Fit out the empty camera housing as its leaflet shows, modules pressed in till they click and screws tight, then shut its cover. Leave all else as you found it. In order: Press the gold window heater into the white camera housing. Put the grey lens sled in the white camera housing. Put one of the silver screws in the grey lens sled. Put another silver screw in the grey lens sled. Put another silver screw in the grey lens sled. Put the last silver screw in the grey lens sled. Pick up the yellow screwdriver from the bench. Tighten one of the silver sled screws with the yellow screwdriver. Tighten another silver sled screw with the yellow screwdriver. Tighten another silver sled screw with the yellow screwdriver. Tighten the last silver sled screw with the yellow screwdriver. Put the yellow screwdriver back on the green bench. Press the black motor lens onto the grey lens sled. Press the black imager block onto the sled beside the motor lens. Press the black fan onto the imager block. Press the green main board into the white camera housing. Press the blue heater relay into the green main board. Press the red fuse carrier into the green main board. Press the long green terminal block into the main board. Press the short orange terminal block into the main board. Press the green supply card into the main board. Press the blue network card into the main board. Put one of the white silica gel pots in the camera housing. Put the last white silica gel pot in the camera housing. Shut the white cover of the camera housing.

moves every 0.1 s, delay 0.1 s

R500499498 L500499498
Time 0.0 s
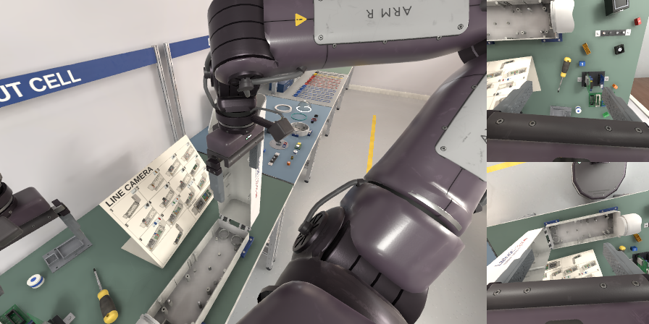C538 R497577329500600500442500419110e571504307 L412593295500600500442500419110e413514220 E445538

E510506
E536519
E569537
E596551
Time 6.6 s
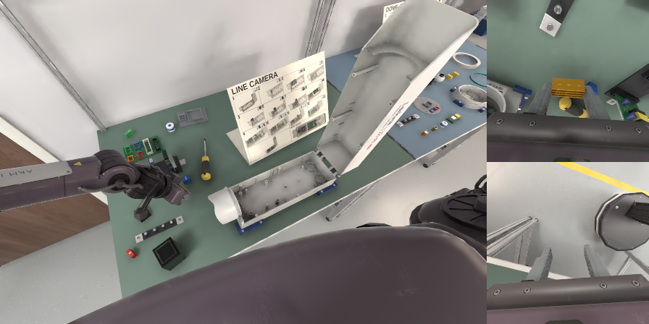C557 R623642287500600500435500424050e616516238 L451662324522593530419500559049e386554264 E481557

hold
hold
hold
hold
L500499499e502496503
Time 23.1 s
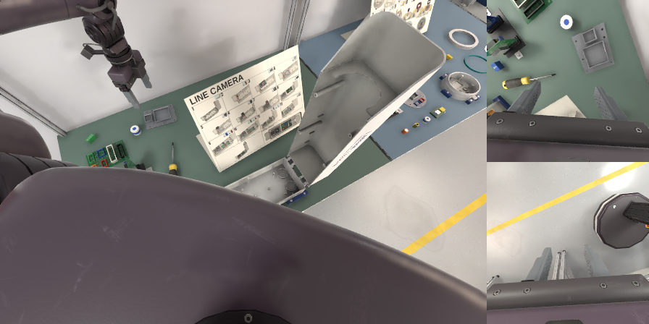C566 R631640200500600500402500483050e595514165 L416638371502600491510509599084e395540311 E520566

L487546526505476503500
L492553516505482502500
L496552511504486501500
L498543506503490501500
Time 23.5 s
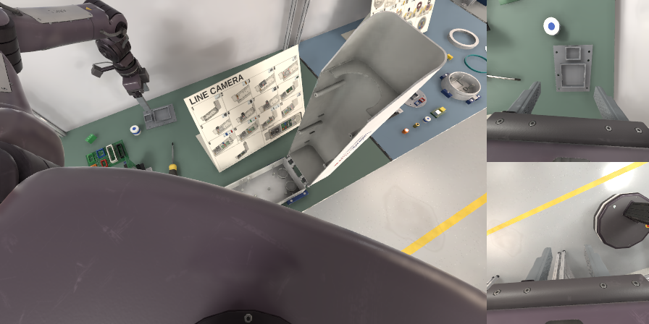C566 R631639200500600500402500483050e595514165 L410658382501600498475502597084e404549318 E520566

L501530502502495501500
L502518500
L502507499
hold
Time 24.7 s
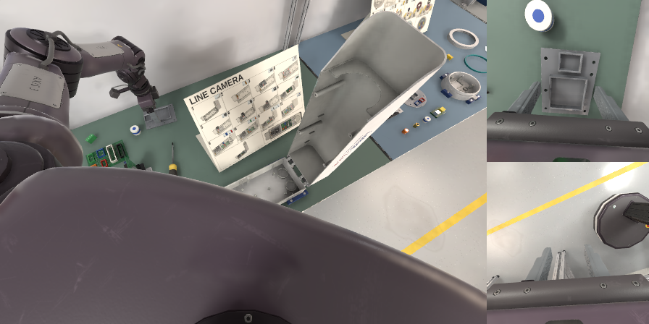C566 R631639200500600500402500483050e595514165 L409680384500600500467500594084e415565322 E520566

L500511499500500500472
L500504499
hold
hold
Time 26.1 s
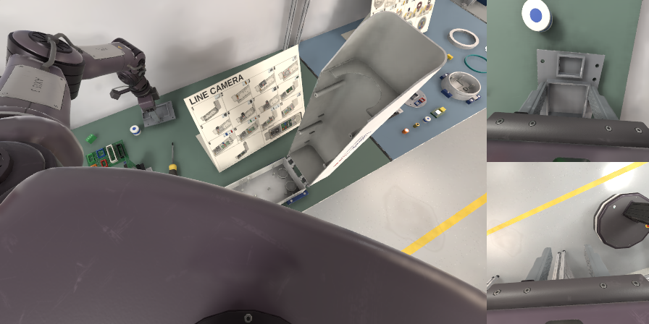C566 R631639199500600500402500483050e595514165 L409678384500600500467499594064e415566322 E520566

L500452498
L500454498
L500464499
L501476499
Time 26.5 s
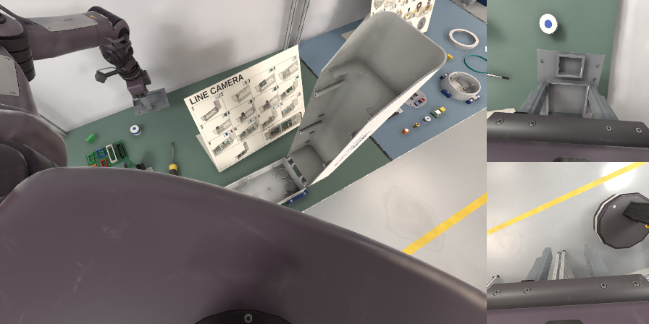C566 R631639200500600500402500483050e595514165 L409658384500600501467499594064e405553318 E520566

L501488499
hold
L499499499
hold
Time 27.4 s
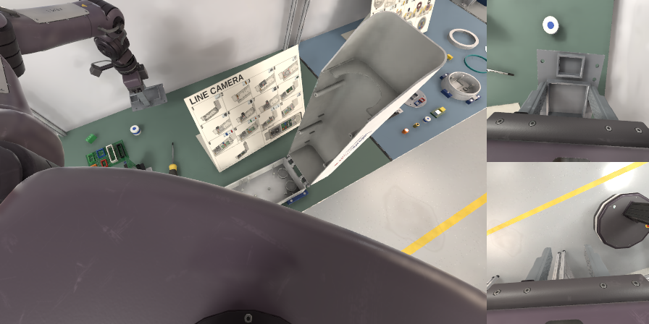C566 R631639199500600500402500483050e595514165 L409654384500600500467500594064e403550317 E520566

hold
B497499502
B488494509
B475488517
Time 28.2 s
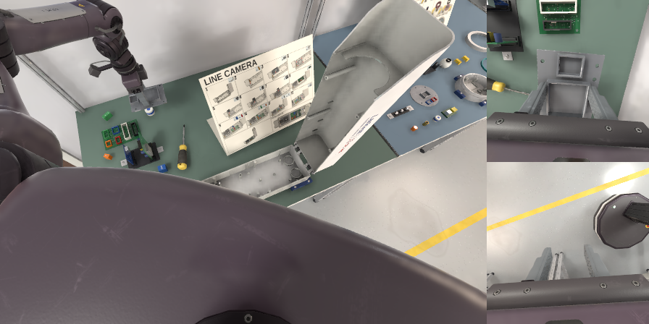C566 R631639198500600500402500483050e594513165 L409654382500600500467500594064e403550320 E520566

B451476533
B458479529
B467483523
B478489516
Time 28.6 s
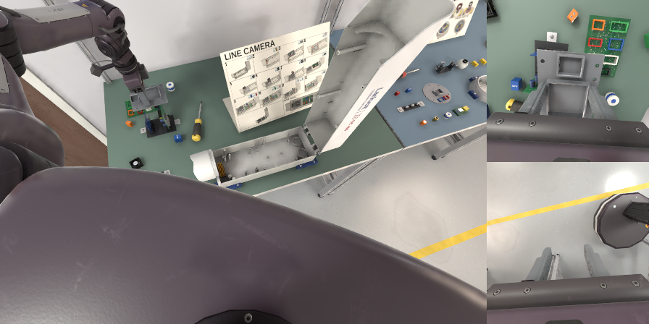C566 R631640201500600500402500483050e595514168 L410654385500600501467499594064e404551322 E520566

B491496507
hold
hold
hold
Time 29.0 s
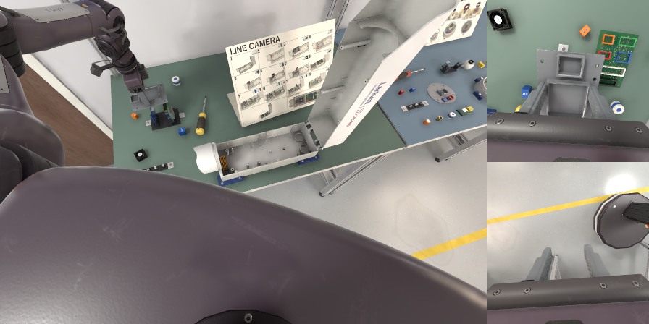C566 R631640200500600500402500483050e595514166 L410654384500600501467499594064e403551318 E520566

hold
hold
hold
hold
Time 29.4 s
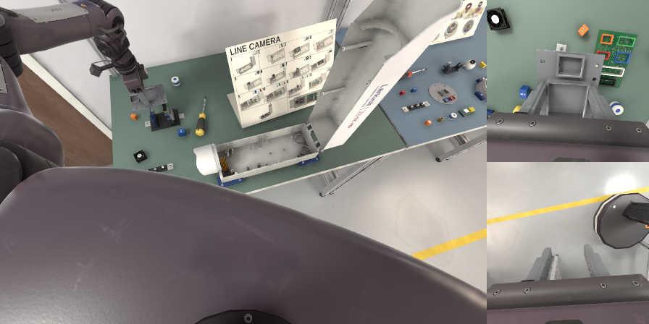C566 R631639199500600500402500483050e595514165 L409654384500600500467499594064e403550317 E520566

hold
hold
L506489496
L513479490
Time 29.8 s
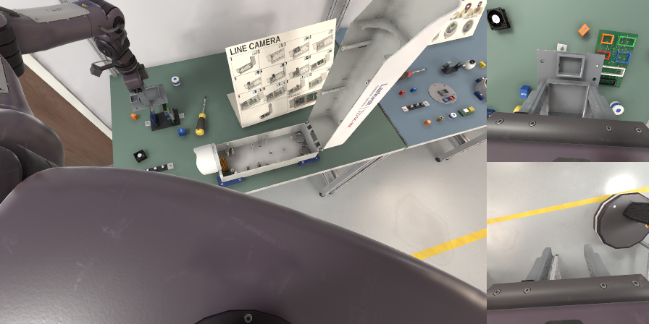C566 R631639200500600500402500483050e595514165 L410654383500600500467500594064e403550317 E520566

L525476482500501500500
L537480475
L547488472
L552496470500501500500
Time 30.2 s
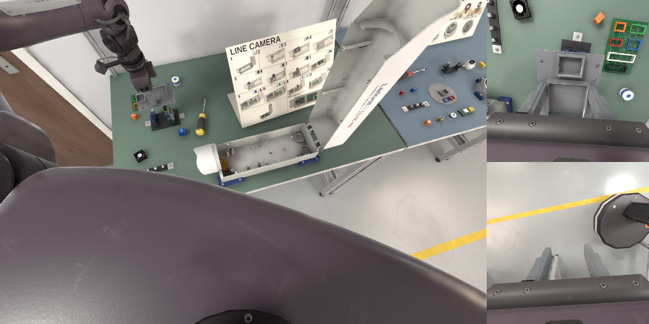C566 R631639199500600500402500483050e595514165 L423645376499600501468499595064e398547313 E520566

L553500469e503498503
L552500469499501499500e509498507
L551499468499501499500e511500509
L551499468e515501512
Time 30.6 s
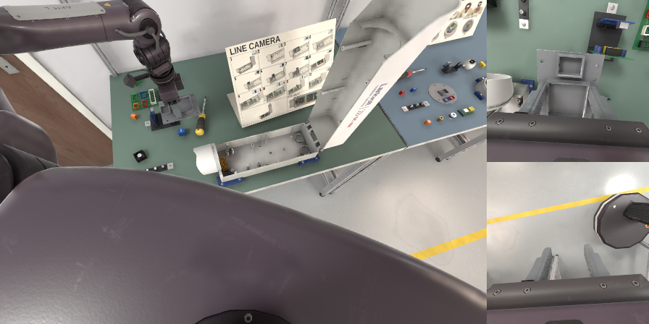C566 R631639200500600500402500483050e595514165 L446645362499600500469499595064e398546313 E520566

L551499468500501500500e519501516
L552499468500502500500e524501518
L552499469e529502519
L551499469499501499500e532503519
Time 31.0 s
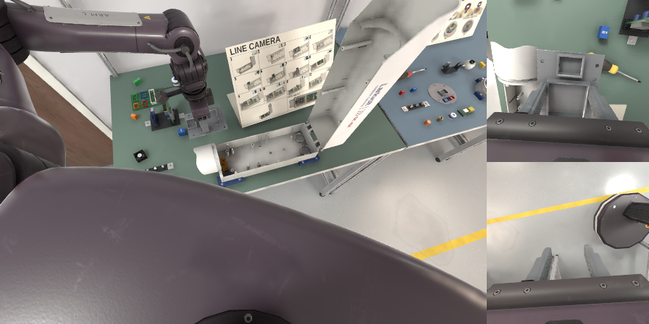C566 R631640200500600500402500483050e595514165 L470645348499600501471499596064e407546320 E520566

L550499469e536504518
L548500470500501500500e540506517
L538506476e536507513
L525513483500501499500
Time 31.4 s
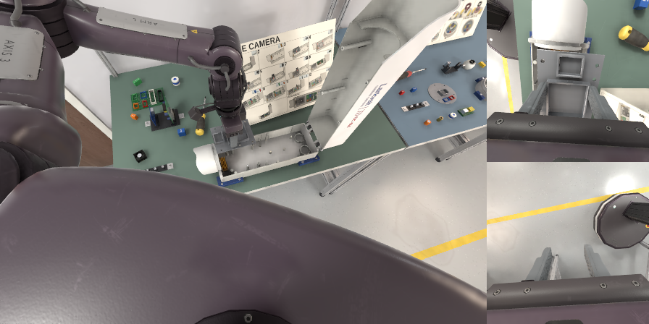C566 R631640200500600500402500483050e595514165 L492645335499600500472500596064e422548328 E520566

L511519492
L501525498
L498527500
L498527500
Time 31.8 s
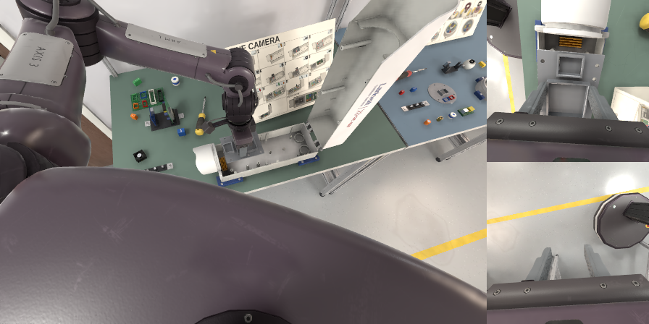C566 R630640200500600500402500483050e594514165 L496655332500600500473500596064e430554330 E520566

L499526500
L499526499
L499523499e508509500
L498518499
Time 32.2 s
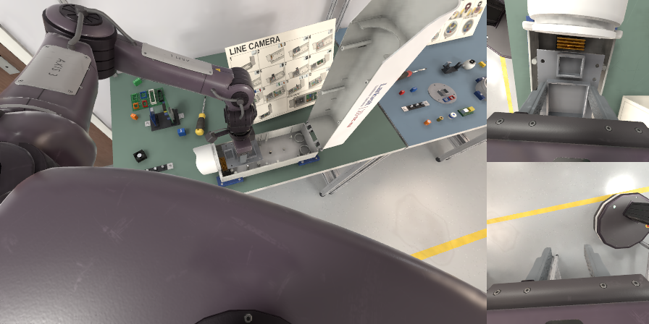C566 R631640200500600500402500483050e594514165 L496668332499600500473500596064e432560330 E520566

L498510500
hold
L499499499
hold
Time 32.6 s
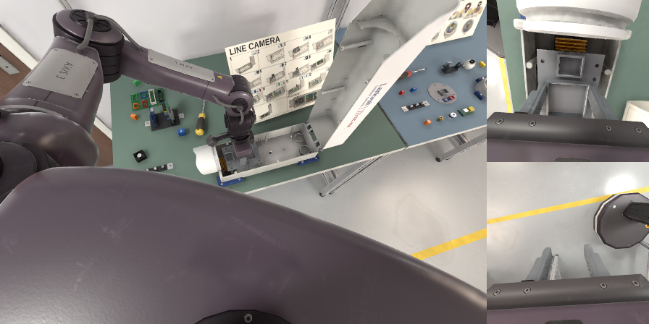C566 R630640200500600500402500483050e594514165 L496672332500600500473500596064e434562329 E520566

hold
L499500499
L498502499
L498504499
L499504499
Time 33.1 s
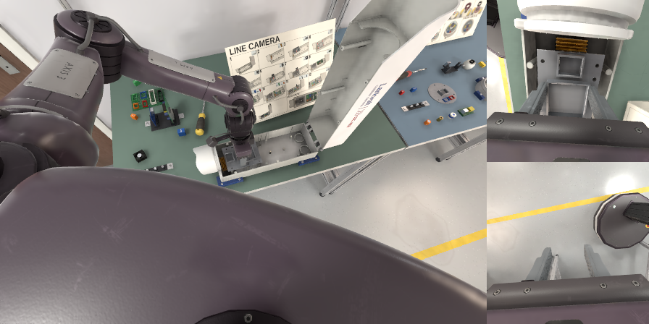C566 R630640200500600500402500483050e594514165 L496672332500600500473500596064e434563329 E520566

L499504499
L499503500
L499504499
L499504499
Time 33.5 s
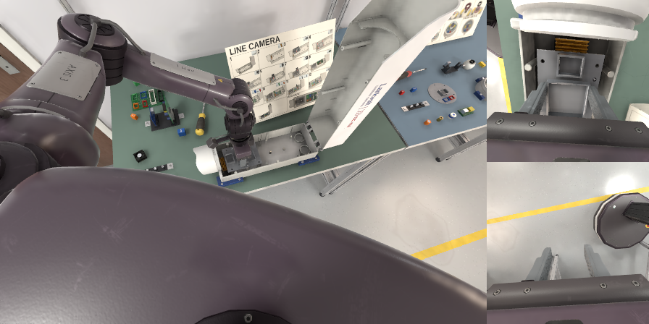C566 R630640200500600500402500483050e595514165 L496674332500600500473500596064e435564329 E520566

L499504499
L499504499
hold
hold
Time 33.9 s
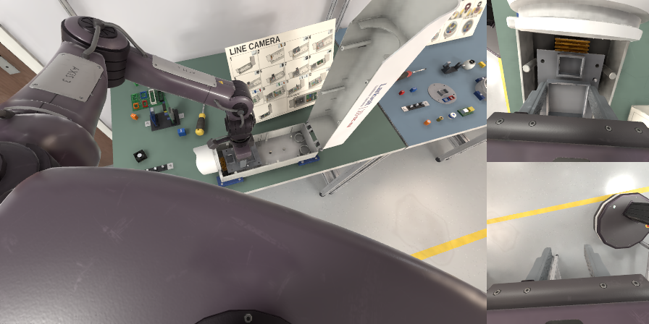C566 R631640200500600500402500483050e595514165 L496676332500600500473500596064e435565329 E520566

L499502499
L499501499
hold
hold
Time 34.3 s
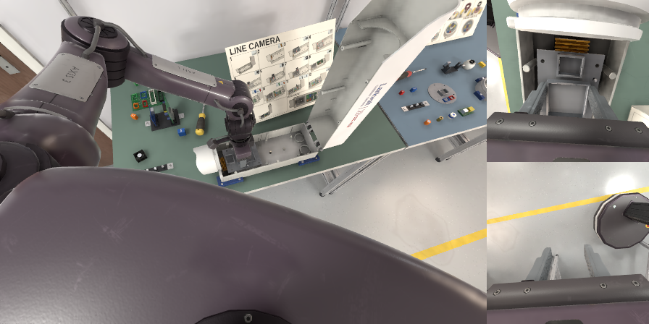C566 R631640200500600500402500483050e595514165 L496676332500600500473500596064e435565329 E520566

L499499499
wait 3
L499500499500500500510
L499500499500500500506
hold
hold
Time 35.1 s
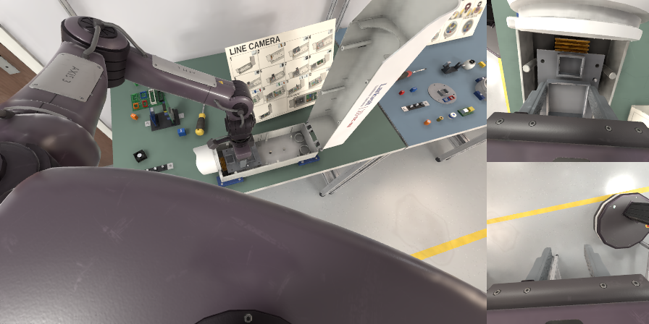C566 R631640200500600500402500483050e595514165 L496676332500600500473500596065e435565329 E520566

L499499500
L498492500
L498482499500500499500
L497468499
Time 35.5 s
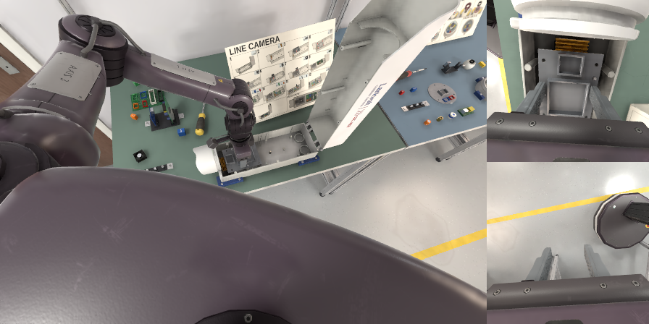C566 R630640200500600500402500483050e594514165 L496673332500600500473500596070e434564329 E520566

L493456499
L487448498500499500500e481472499
L479445498500497500483
L465456497500494500500
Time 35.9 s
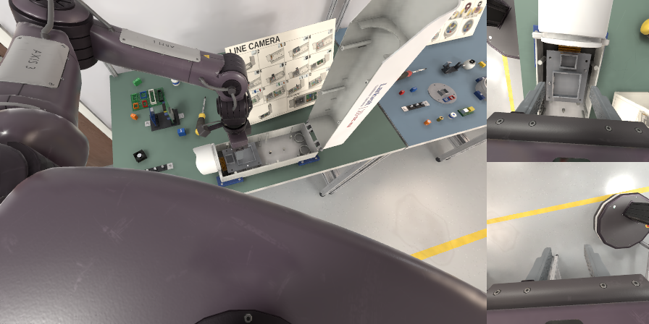C566 R630640200500600500402500483050e594514165 L493653331501600500472500596070e427555329 E520566

L450473495500490501466
L440487494499487501500
L437496495499485500477
L437500494500485500500
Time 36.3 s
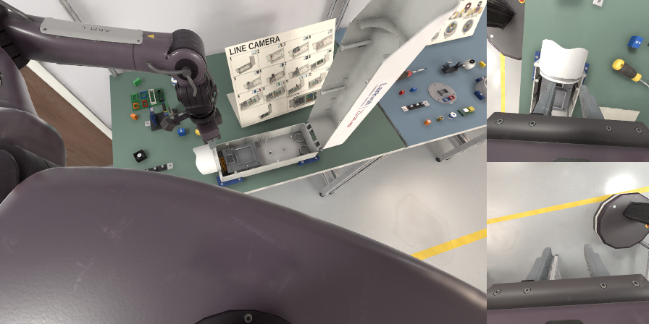C566 R630639200500600500402500483050e594514165 L470642330500600500456500590030e405548320 E520566

L438500494500485500500
L438501494500485500500
L439503494500486501500
L446517494500488501500
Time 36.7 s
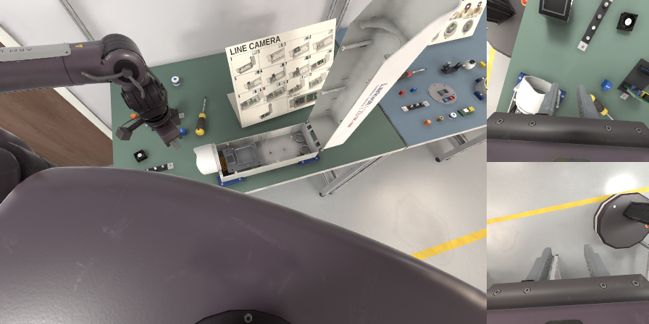C566 R631639200500600500402500483050e595514165 L443643328501600500436500577028e384548297 E520566

L456534496500491500500
L469545498500495500500
L481548499500498500500
L490540499
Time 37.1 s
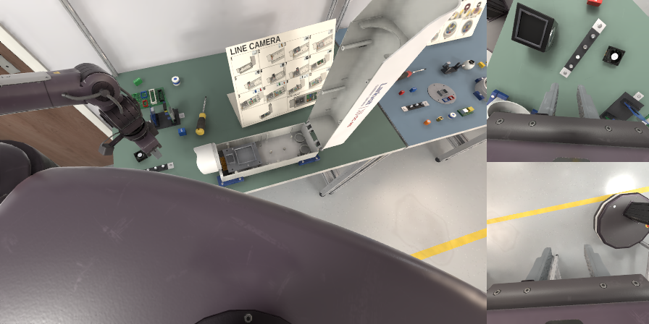C566 R631639200500600500402500483050e596514166 L426659327500600500428500569028e378549286 E520566

L496527499
L499513498
L500503498
hold
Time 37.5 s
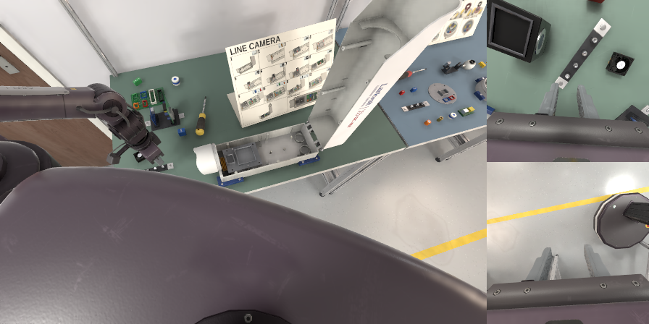C566 R631639200500600500402500483050e595514165 L424669326500600500428500569028e380551290 E520566

hold
L500500500
hold
L500500500
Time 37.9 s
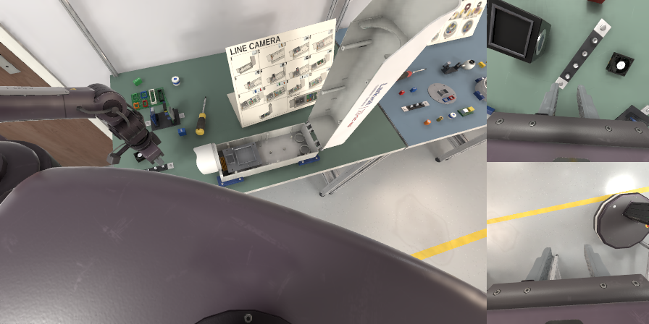C566 R631639200500600500402500483050e595514165 L424669326500600500428500569028e380551290 E520566

L500500500
hold
L500500499
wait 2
L499509499
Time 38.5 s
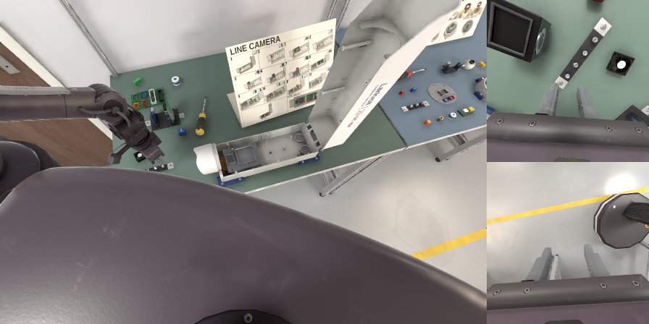C566 R631639200500600500402500483050e595514165 L424669326500600500428500569028e381551290 E520566

L499518498
L499522497
L499523498
L499520498
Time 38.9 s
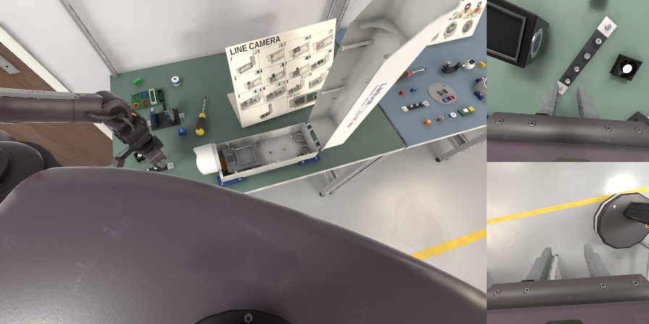C566 R631639200500600500402500483050e595514165 L424676326500600500428500569028e383553294 E520566

L500514498500501500471
L500507499
hold
hold
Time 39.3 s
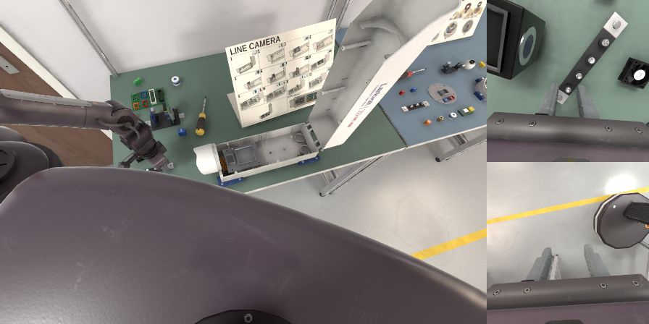C566 R631639200500600500402500483050e595514165 L424683326500600500429500570028e385556297 E520566

hold
hold
hold
hold
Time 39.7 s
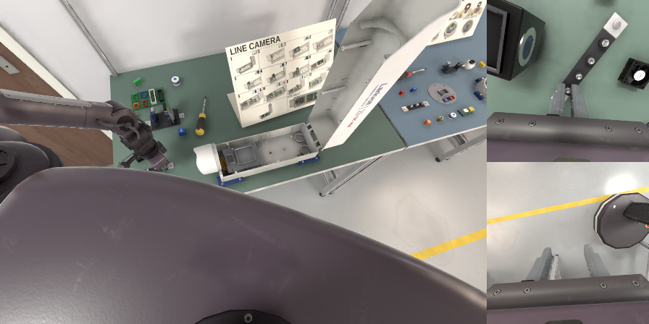C566 R631639200500600500402500483050e595514165 L424683326500600500429500570008e385556298 E520566

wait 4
L499499499
hold
hold
L499490499
L500478499
L502466499500499500500
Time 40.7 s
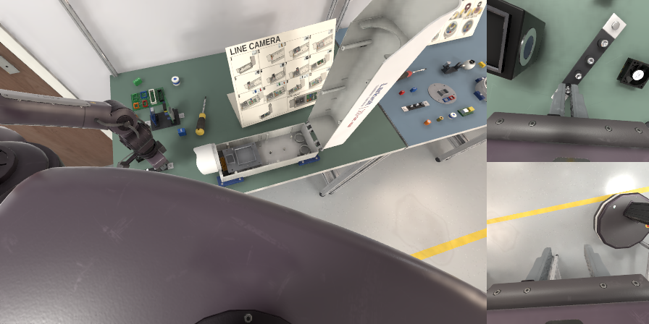C566 R631639200500600500402500483050e595514165 L424681325500600500429500570008e384555296 E520566

L504457500
L507449501500499500500
L511445501500498500500
L519447503499498501500
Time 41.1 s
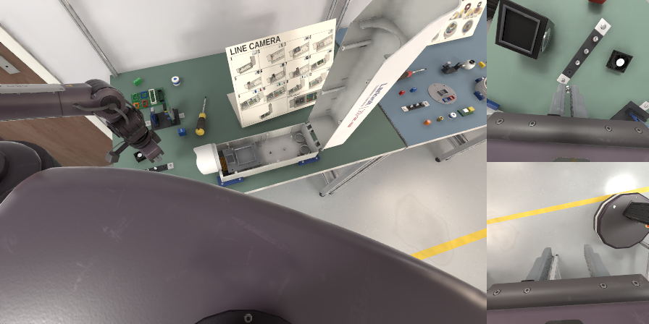C566 R631639200500600500402500483050e595514165 L426663326501600501428500569008e379550287 E520566

L528453506499497501500
L541470510500495500500
L552487512500493500500e525500549
L558496513499493500500e535498556
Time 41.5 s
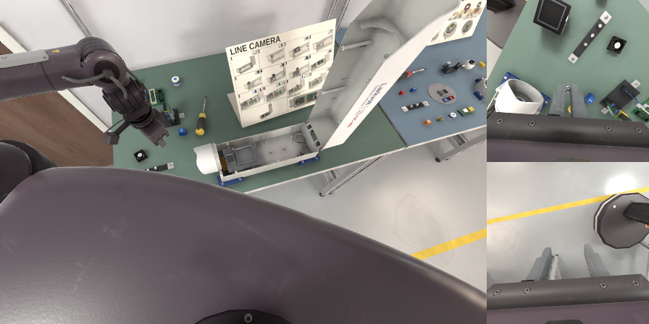C566 R631639200500600500402500483050e595514166 L439643329500600501424500565008e381549291 E520566

L558498514500493500500
L558499512500493500500
L557501511500493499500
L551511509500493499500
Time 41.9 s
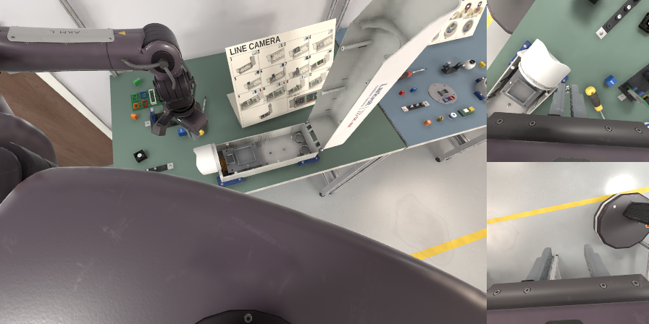C566 R631640200500600500402500483050e595514165 L464642335499600500417499556008e399549314 E520566

L543521509501494499500
L526528506e531512515
L510531502500499499500e518511507
L501530500
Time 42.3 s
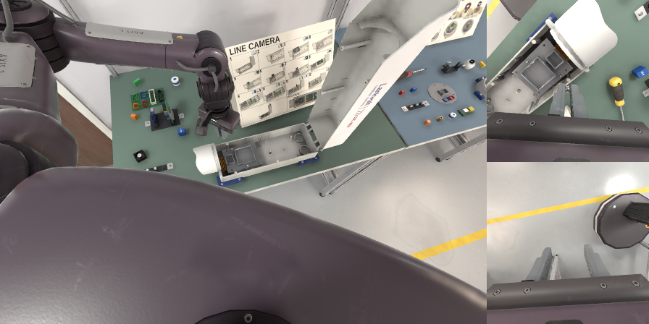C566 R630640200500600500402500483050e594514165 L483651338499600500413500549008e416554325 E520566

L498528499
L498527499
L499526500
L499523500
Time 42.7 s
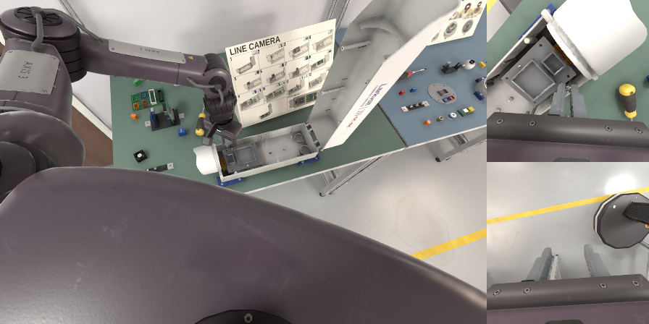C566 R631640200500600500402500483050e595514165 L484664339500600500413500549008e420560326 E520566

L499518500
L498510499
L498503499
hold
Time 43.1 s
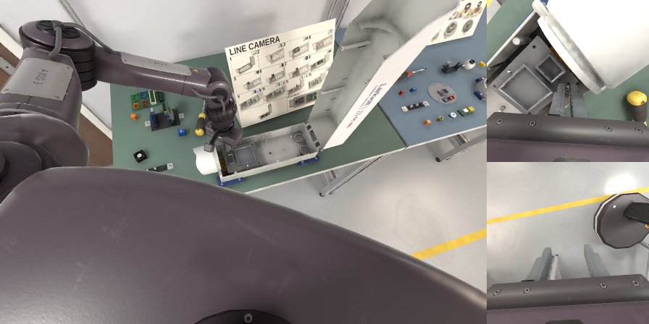C566 R631640200500600500402500483050e595514165 L484672339500600500413500549008e422564326 E520566

hold
hold
L499501499
L499503499
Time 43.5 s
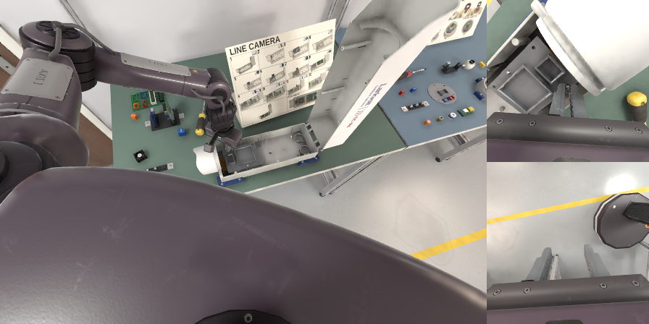C566 R631640200500600500402500483050e595514165 L484672339500600500413500549008e422564326 E520566

L499504499
L499504499
L499504500
L499505500
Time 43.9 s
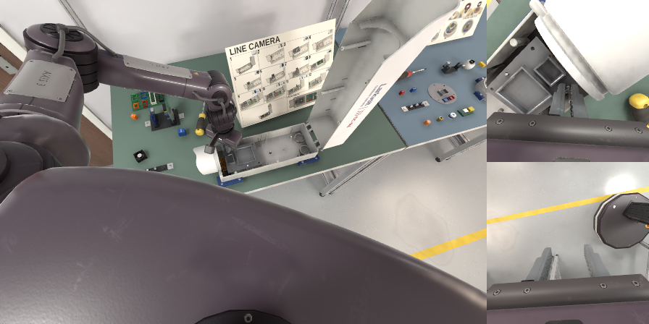C566 R631640200500600500402500483050e595514165 L484674339500600500413500549008e422565326 E520566

L499505499
L499504499
L498499499
L499498499500500500500
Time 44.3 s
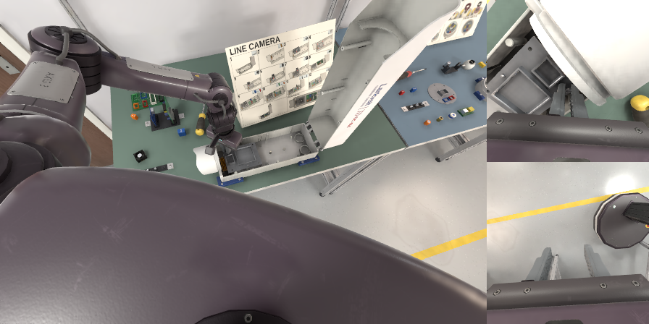C566 R631640200500600500402500483050e595514165 L484676339500600500413500549008e423566326 E520566

hold
hold
hold
hold
L499499499
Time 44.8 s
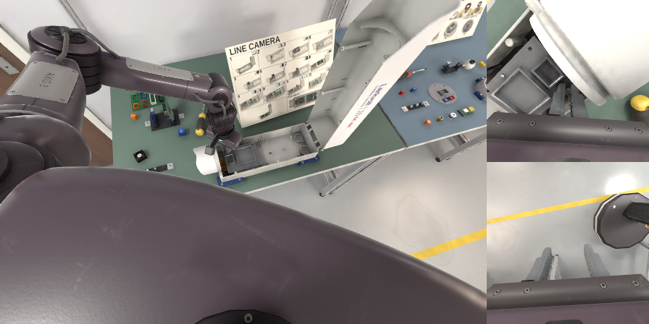C566 R631640199500600500402500483050e595514165 L484676338500600500413500549008e423566325 E520566

hold
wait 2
L499500499500500500510
L499500499500500500506
hold
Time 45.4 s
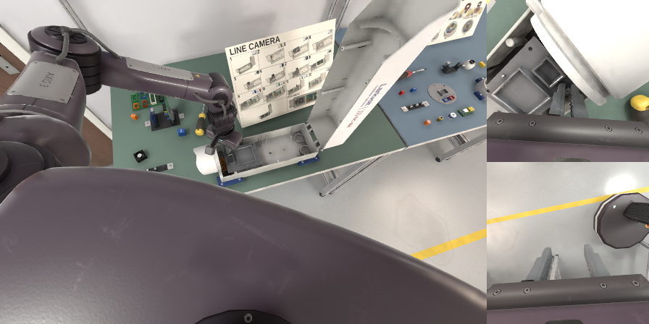C566 R631640200500600500402500483050e595514165 L484676339500600500413500549008e423566326 E520566

hold
L499498500
L499489500
L499478500
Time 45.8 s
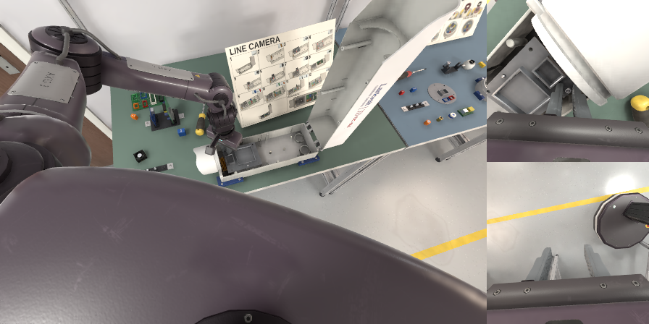C566 R631640200500600500402500483050e595514165 L484676339500600500413500549014e423566326 E520566

L498468499
L498460499
L499456500
L497457499e492478500
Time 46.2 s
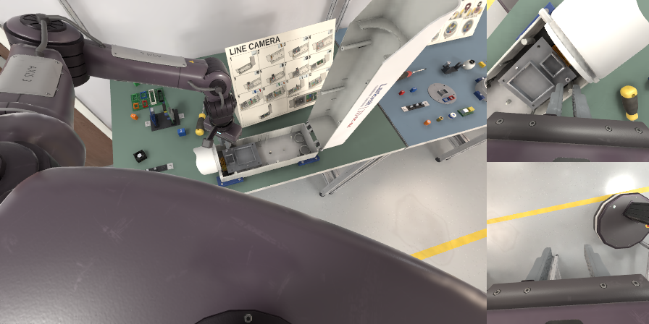C566 R631640200500600500402500483050e595514165 L484662338500600500413500549014e419560325 E520566

L487463496500501500500
L474472494500502500507
L459485490500504500500
L448495488500506500513
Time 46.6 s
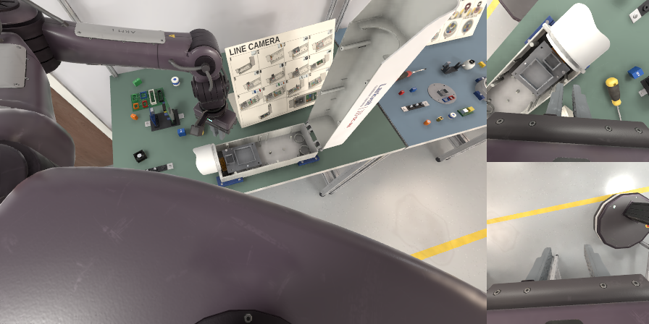C566 R630640200500600500402500483050e594514165 L478646337500600500413500550014e410552322 E520566

L443500486499506500500
L443501486499506500507
L444501486500507500500
L444500486500507500500
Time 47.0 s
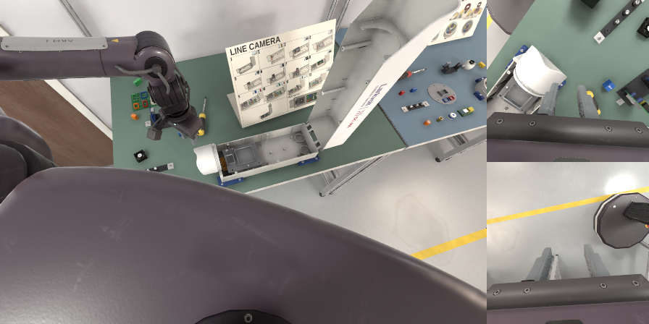C566 R631640200500600500402500483050e595514165 L455645332500600500418500558029e391550306 E520566

L444501486500506500500
L446505487500505500500
L453519489500505500500
L463534491500505500500
